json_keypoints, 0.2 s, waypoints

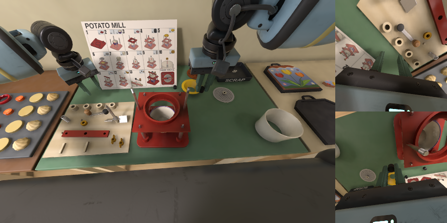R 458 -137 188, 1 -1 -100, 0 100 -1, 18. L 567 297 96, 0 -1 -100, -58 81 -1, 36. Base. Head -4 56. Camera 193 -5 453, 55 -4 -83, -7 -100 0
{"right": {"points": [456.0, -136.7, 308.0, 457.6, -156.4, 188.2, 457.6, -118.6, 187.9]}, "left": {"points": [566.8, 298.6, 215.6, 550.4, 320.2, 95.4, 583.1, 274.3, 95.9]}, "base": [0.0, 0.0, 0.000], "head": [-0.065, 0.984]}

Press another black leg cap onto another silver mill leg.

{"right": {"points": [431.1, -117.5, 352.0, 430.8, -128.7, 232.1, 430.8, -108.7, 231.9]}, "left": {"points": [566.8, 298.5, 215.0, 550.2, 320.4, 94.7, 583.1, 273.8, 95.2]}, "base": [0.4, -0.5, 0.001], "head": [-0.065, 0.982]}
